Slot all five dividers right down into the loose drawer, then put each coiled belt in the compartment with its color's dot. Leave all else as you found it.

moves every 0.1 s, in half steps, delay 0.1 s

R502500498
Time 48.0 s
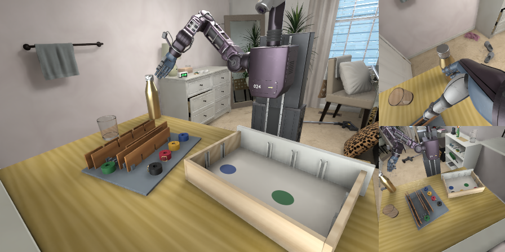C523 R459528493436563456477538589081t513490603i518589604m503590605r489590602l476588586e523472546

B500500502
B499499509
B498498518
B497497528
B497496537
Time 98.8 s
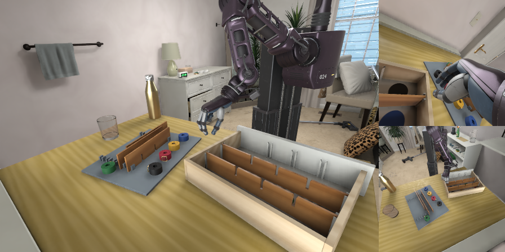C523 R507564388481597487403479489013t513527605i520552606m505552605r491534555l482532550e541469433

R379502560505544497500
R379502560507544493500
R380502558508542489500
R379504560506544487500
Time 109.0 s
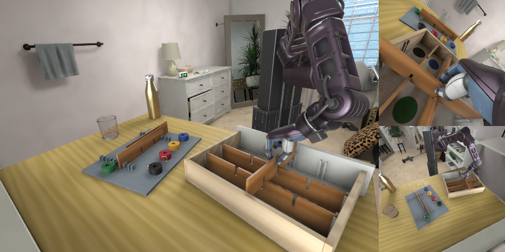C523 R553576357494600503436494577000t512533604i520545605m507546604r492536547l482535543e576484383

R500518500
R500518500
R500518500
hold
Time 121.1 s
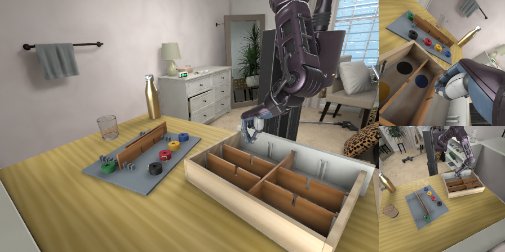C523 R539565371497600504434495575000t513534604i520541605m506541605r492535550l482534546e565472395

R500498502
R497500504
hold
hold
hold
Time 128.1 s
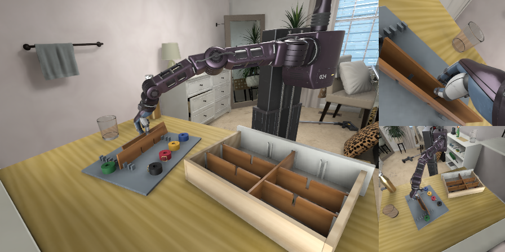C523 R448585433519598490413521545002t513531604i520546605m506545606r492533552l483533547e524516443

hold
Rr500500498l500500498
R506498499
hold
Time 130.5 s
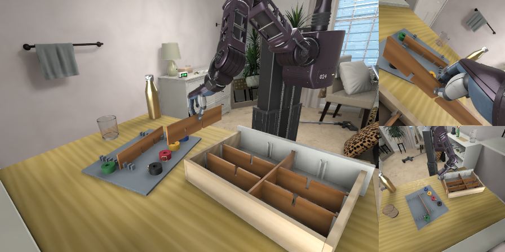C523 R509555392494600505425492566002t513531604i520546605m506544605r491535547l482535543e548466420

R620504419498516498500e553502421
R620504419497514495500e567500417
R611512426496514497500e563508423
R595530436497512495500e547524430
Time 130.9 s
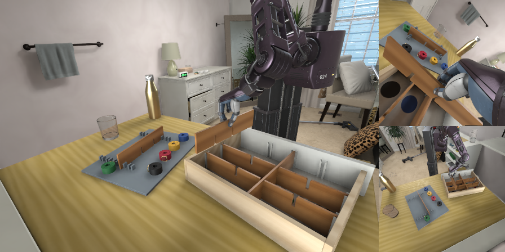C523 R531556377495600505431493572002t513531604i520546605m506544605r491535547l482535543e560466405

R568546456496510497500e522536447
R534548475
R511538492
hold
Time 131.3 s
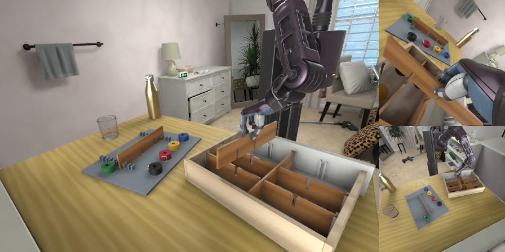C523 R539564371496600504434494575002t513531604i520546605m506544605r491535547l482535543e563472396

hold
R502498502t499512496i499496499m499493496r500501500
hold
hold
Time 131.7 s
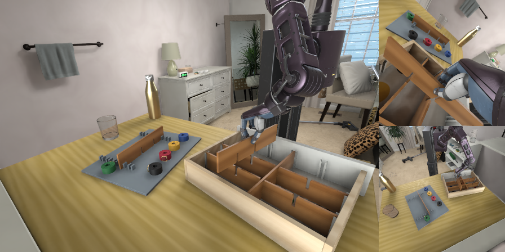C523 R540565371496600504434495575002t513531604i520546605m506544605r491536547l482535543e563473396

hold
R500498502
R497500504
hold
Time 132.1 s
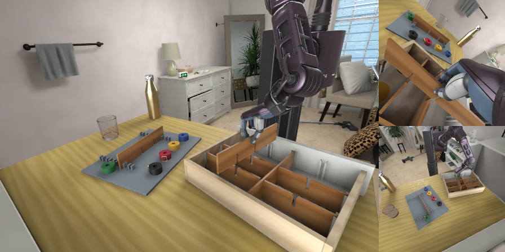C523 R539565371496600504434495575002t513531605i520546606m506544605r491536547l482535543e563473396

hold
hold
R502498502500496500500
R500496502500492502500
R500496502499488504500
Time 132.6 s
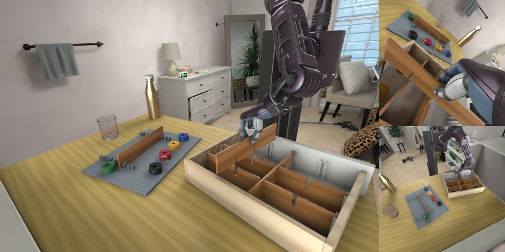C523 R539566371496600504433495574002t513531605i520546606m506544605r491536547l482535543e563473397

R499498504499488504500
hold
hold
hold
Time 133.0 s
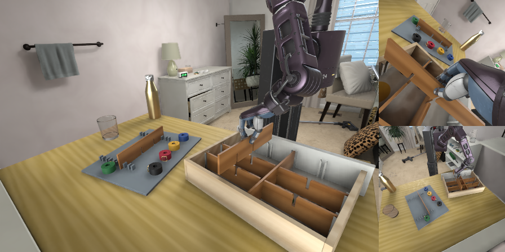C523 R538565371494600503429494570002t513531605i520546606m506544605r491536547l482535543e564472397

R504500503
R507502505500500502500
R507504507
R505508505
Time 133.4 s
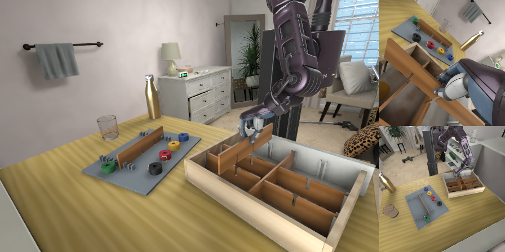C523 R539566372494600503429493570002t513531605i520546606m506544605r491536547l482535543e564472396

R504510503
R502514502
R502516500
R502516500
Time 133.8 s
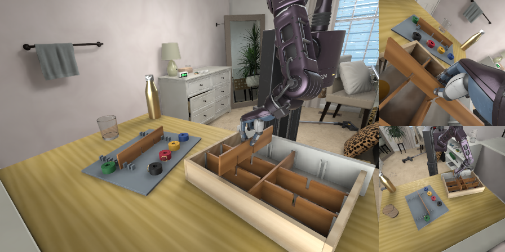C523 R539568372494600503429493570002t513531605i520546606m506544605r491536547l482535543e564473395

R502512500
hold
hold
hold
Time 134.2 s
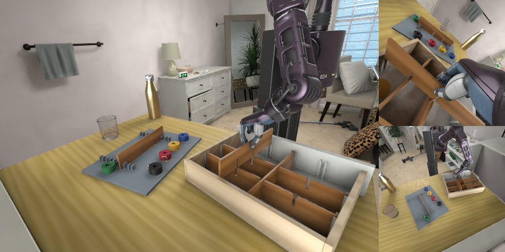C523 R539570372494600503429493570002t513531605i520546606m506544605r491536547l482535543e564474394

R502502502t500514495i499495498m499493496
R502506500t500517493i498493497m499491495
R502514500
R502518500
R502514502
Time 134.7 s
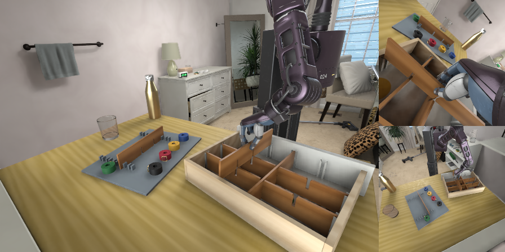C523 R539572372494600503429493570001t513531604i519545605m506544605r491536547l482535543e564476394

hold
hold
hold
R504506503498498502500t502525488i498489495m498487492
R504512503495498505500t503530484i497486493m498484490
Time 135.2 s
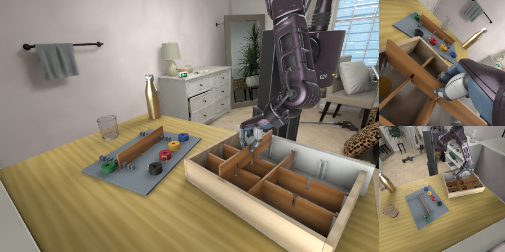C523 R539573372494600503429493570001t513531604i519545605m506544605r491536547l482535543e564476393

R504518503t503531483
R504518503i498485493
R504518503i501484492
R504518503
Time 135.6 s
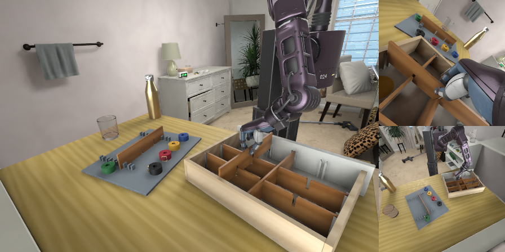C523 R539576372491600501428493570000t513532604i519545605m504544604r491536547l482535543e564478391

R502518502t502531483i496488494
R500518500
R500512500
hold
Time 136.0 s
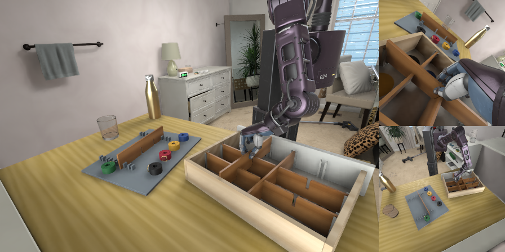C523 R539579372491600501429493570000t514532604i522545605m505543604r491536547l482535543e564481390

hold
hold
R502506500500500500500
R502512500
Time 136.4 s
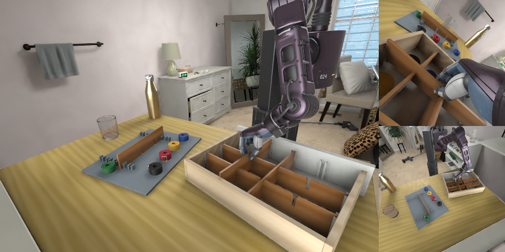C523 R539580372491600501429493570000t514532604i522545605m505543604r491536547l482535543e564481390

R500518500
R500518500
R500518500
R502518500
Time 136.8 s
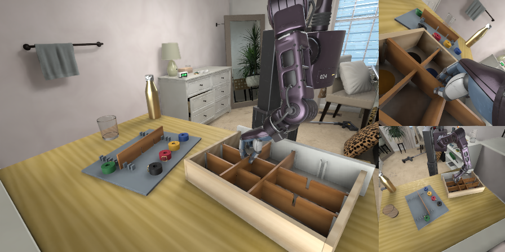C523 R539583372491600501429493570000t513532604i522545605m505543604r491536547l482535543e564484389

R500518500i495487494m499485491
R502516500
R502514500
R500514498500500498500
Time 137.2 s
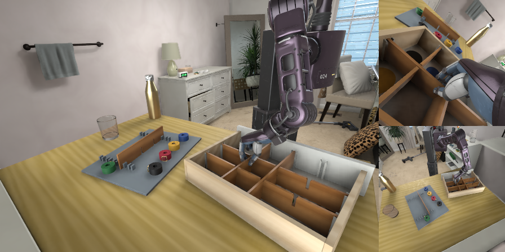C523 R539585372491600501429493570000t514531604i524544605m505543604r491536547l482535543e564485388

hold
Rt503532482m498486492
hold
R502510500t501517493i495493497m499493496
R502506500t499500500i500499500m500499500e507500495
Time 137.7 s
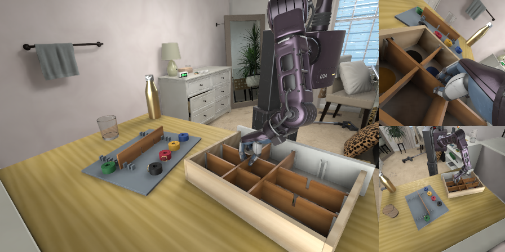C523 R539585372492600501429493570000t515531604i523544605m506543604r491536547l482535543e563485388

R502502502t500498500i501502500m500502500
R502500502t500496500i502504500m500504500
R502498500t499494500i501509500m500509500r500500501l500500501
R502494500t498494500i499509500m500509501r500497503l501498502
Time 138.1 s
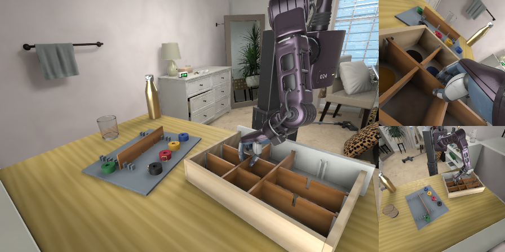C523 R539585372492600501429494570009t514527604i524549605m506548604r491536547l482535543e564485388

Rt499497500i498505500m500506501r500498505l500498504
Rt499500500i496502501r500499503l500499503
Rr500500502l500500502
Rr500501503l500501503
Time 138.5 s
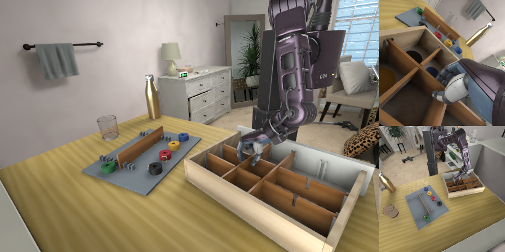C523 R539584372492600501429493570017t513524604i521554606m506554605r491534551l481533546e564484388

Ri499499500
R502496502r500500504
R502482502r500500502
R500464502
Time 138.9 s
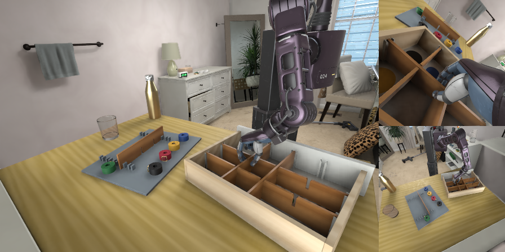C523 R539583372492600501429493570017t513525604i520554606m506554605r492534555l481534549e564483389

R495434503
R486412510497498504500t500501500i500498500l501499501
R453412529497496508500t500506499i499496499m499498499
R418432546494492511500t500501500i500498500m499500500
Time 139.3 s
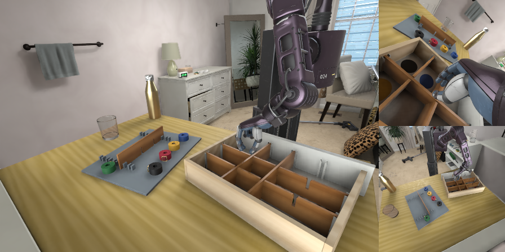C523 R536569374490600500428493569014t513526604i520552606m506553605r492534555l482533550e564472396

R390462560494490513500t500505499i500497499m500497499e481466548
R379480564492488515500t500499500i500501500m500501500e482480536
R377492566492488515500i500501500m500499500
R377494566494488513500m500500501
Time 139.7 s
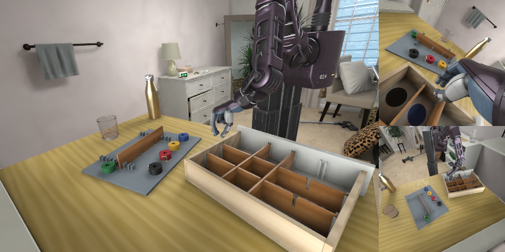C523 R514564385482598494424491564012t513528604i520551605m505552605r492534555l482533550e559467404

R374496568496488510500
R372498567499488504500
R373500565502488500500
R373500563505488497500
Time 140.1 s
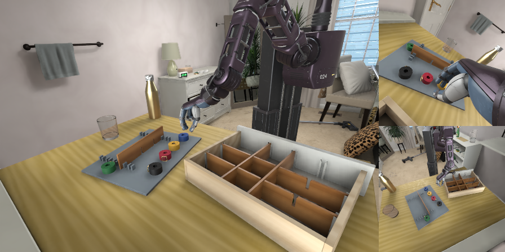C523 R490564397481598491420489558012t513527604i520551605m505552605r492534555l482533550e551470411

R373502563507488491500
R371502563512488488500
R369504563514488486500
R373510561514488486500
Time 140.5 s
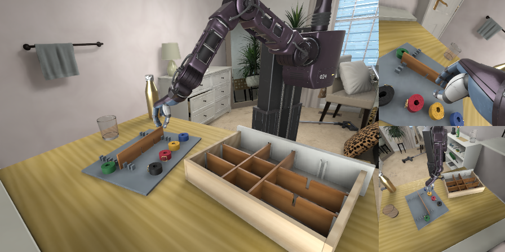C523 R465564410489599496415492552012t513527604i520551605m505552605r492534555l482533550e538479423

R395532551512490490500
R424554537509492491500
R459560516
R486548502504498501500
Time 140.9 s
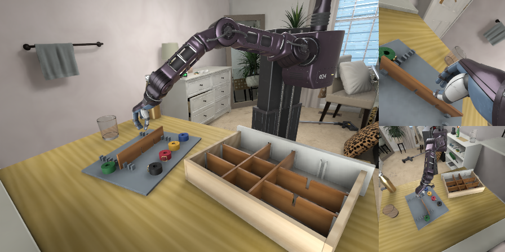C523 R449573418497600502412496547012t513527604i520551605m505552605r492534555l482533550e529498429

R500526498
hold
hold
hold
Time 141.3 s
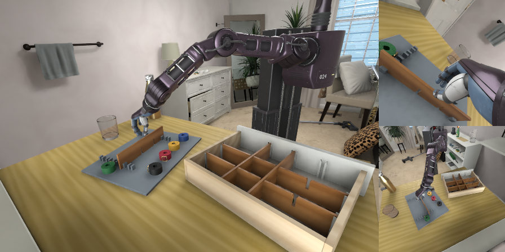C523 R449576418495600503412495547012t513527604i520551605m505552605r492534555l482533550e529501427

hold
hold
R507498497
hold
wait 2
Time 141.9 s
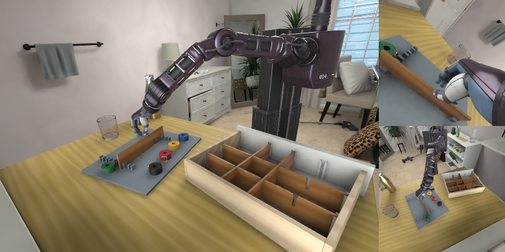C523 R449576417495600503412495547012t513527604i520551605m505552605r492534555l482533550e529501427

R506506499
R506514499
R506526499
R504532501
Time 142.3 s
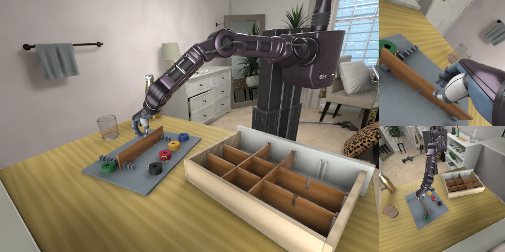C523 R449579418495600503412495547012t513527604i520552605m505552605r492534555l482533550e528502427

R504532499
R502522500t500504500i500495500m500495500
R504512499
R504506501i500495500m500495500
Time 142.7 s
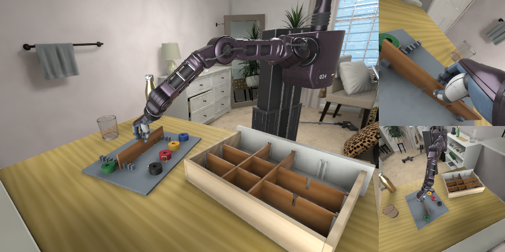C523 R449584417495600503412495547007t513529604i520548606m505549606r492534555l482533550e528507425

Rt500503501i500494500m500494500
Rt500499501i500494500m500494500
Rt500503499i499498499m500498499
R506500499t501509496i499498498m499498498r500500498l500500498
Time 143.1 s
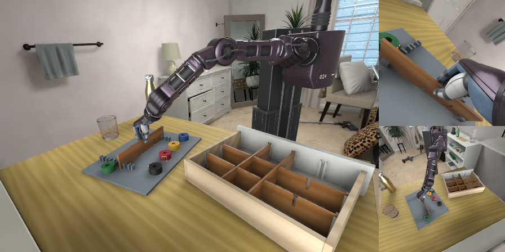C523 R449584418495600503412495547004t513529605i520544606m506544606r492534555l482533550e528507425

Rt501513495i499498497m499498497
Rt501511496r500500497l501500498
Rt501512497i499493498m500494498l501500498
R504488501t501511497m500493498r500500498
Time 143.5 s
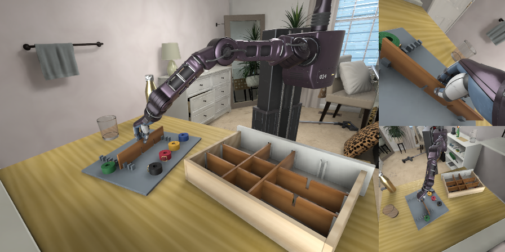C523 R449585417495600503412495547002t513532604i520546605m505546605r492534553l483533548e528507425

R504472499t501510497i498492498r500500498l500500498
R504448499
R506420501t501511496r500500498l500500498
R508400499500498500500
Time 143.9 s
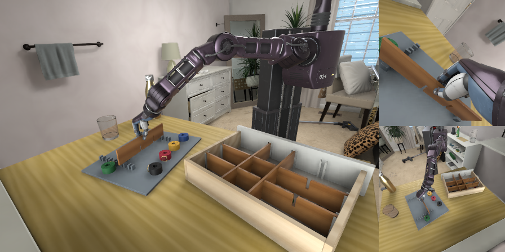C523 R449576417495600503412495547002t513531605i520545606m505545606r492534551l482533546e529501427

R512390498500494500500i499494498r500500498l500501498
R528400486500482500500
R554424468500466500500e534404513
R579452449500448500500r500501499l500501499
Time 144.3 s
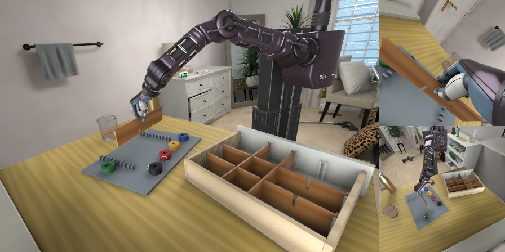C523 R453558415495600502407494537002t513531604i521545606m505545606r492534549l482534544e533483432

R595476438500438502500
R599492436500436502500
R594498440500438500500e548448467
R590502443500442498500r500501499e533462495
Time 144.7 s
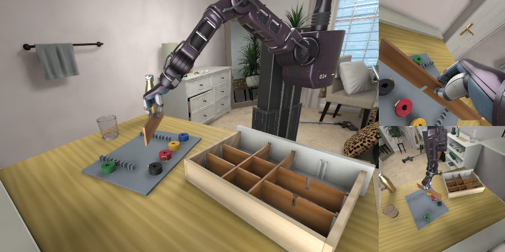C523 R470555404492600501400492498002t513531604i521545606m505545606r492535548l482535543e543469427

R592502443498440498500e507474546
R598502442498436500500e489484581
R600498441498432500500
R599498438500432500500
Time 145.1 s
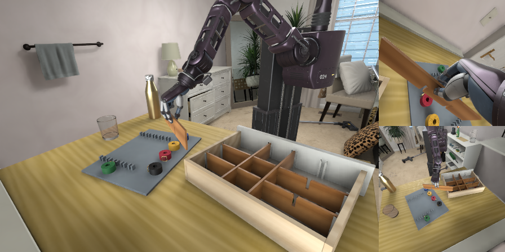C523 R488555392493600497409492459002t513531604i521545606m505545606r492536547l482535543e543464438

R599500436500432500500
R599500436500434500500
R599500436498434500500
R599500436500434500500
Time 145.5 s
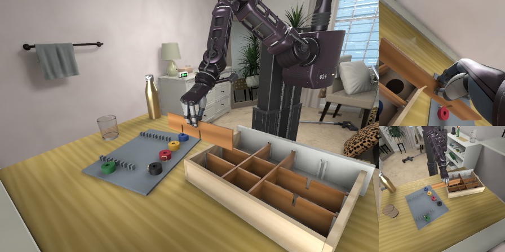C523 R506555380494600494436492424002t513531604i521545606m505545606r492536547l482535543e542465444

R599500436500434498500
R597500438500434498500
R599502436500432498500
R597502436500434500500
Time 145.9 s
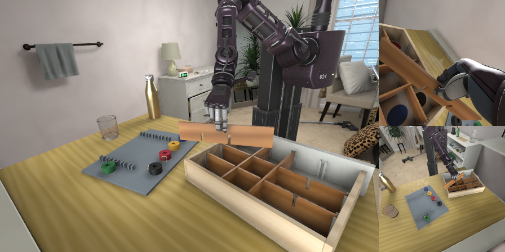C523 R524555368498600493474493404002t513531604i521545606m505545606r492536547l482535543e542466440

R597502436500434500500
R597500436500434498500
R599500436502434498500t502512496i498493497r499501499
R599502436502434500500e513516429
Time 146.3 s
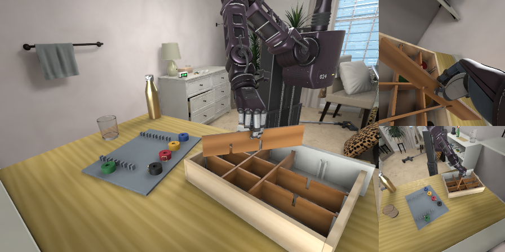C523 R542555356501600494517494402002t513531604i521545606m505545606r492536547l482535543e544467429

R599502436502434500500e513524429
R592506439500436500500e511530429
R583524446500444500500e509542427
R568542456500454500500
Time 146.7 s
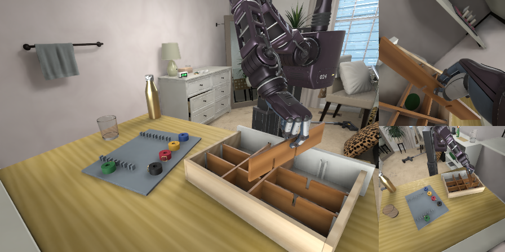C523 R560557345502600496556495417002t513531604i521544606m505545606r491536547l482535543e547471415

R540550474500472498500
R518542489
R504524499
R502508502
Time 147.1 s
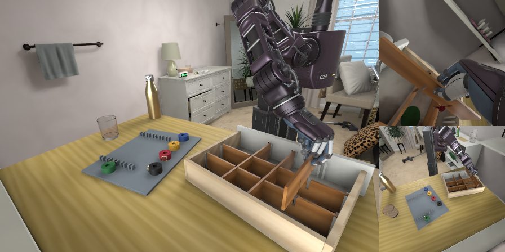C523 R565565341504600496566495425002t513531604i521544606m505545606r491536547l482535543e546479409

hold
hold
hold
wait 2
R500500502
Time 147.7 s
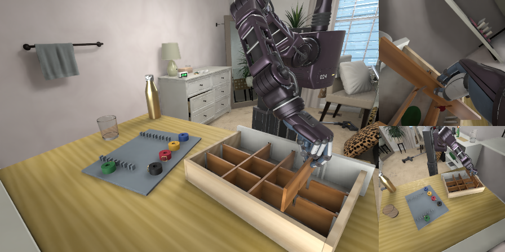C523 R565565341504600496565494425002t513531604i521544606m505545606r491536547l482535543e546479409

hold
hold
R502498502
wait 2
R502498502497502504500
R504496503495504505500
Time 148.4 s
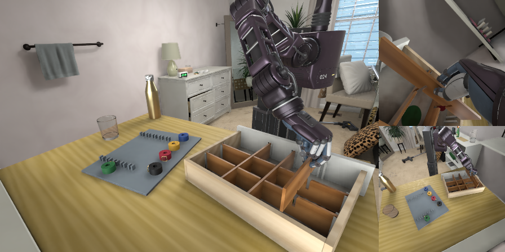C523 R565565341504600496565494424002t513531604i521544606m505545606r491536547l482535543e545479409

R506496503495504505500
R508500503
R507506505
R507508505
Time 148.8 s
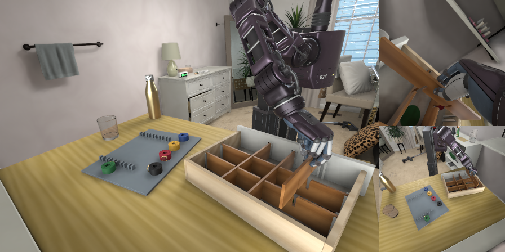C523 R565565342501600493564494423002t513531604i521544606m505545606r491536547l482535543e545479410

R505510505
R502512502
R502516500
R500518500
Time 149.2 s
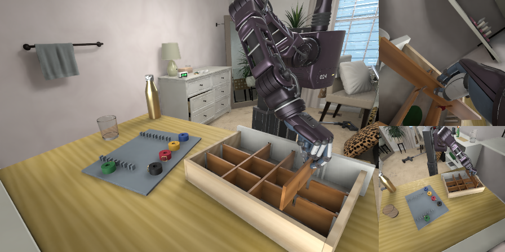C523 R566568342501600494564494423002t513531604i521544606m505545606r491536547l482535543e544480410

R500514500
hold
R502502500
hold
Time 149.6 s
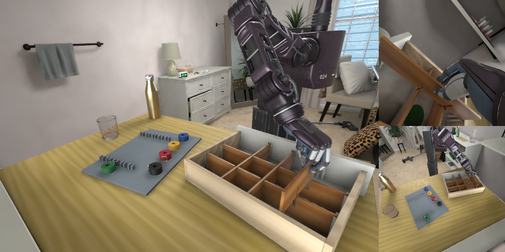C523 R566570342501600494564494423002t513531604i521544606m505545606r491536547l482535543e544482409

hold
R502504500t502514495i497492497m500493497
R502508500t503519492i497490495m499491495
R502514500
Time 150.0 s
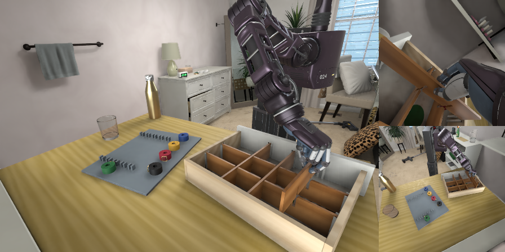C523 R566570342501600494564494423002t513531604i520545606m506545606r491536547l482535543e544482409

R502516500t503519492
R502514500t503519493
hold
hold
